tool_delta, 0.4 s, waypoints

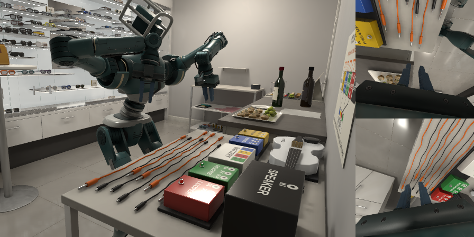R -109 133 889, -6 95 -29, 99 10 10, 21. L 164 166 1241, 23 92 31, -80 0 60, 21. Base. Camera 1179, 1 22 98, 100 -4 0

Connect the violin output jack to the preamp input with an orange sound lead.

R389406582513485546500 L603534477495491489500
